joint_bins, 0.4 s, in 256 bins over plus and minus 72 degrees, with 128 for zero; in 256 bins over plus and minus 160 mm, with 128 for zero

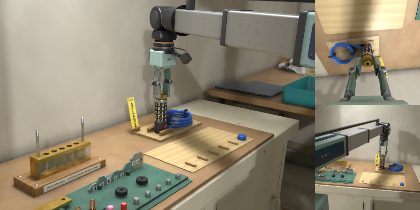R joints 23 91 192 192 0 -91 162, 829 -328 141, 0 0 -100, 8 100 0, 31. Torso joints 600. Base. Camera 159 579 412, 58 -77 -27, -79 -61 4

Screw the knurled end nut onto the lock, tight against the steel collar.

128 128 128 128 128 128 85 122 128 128 128 128
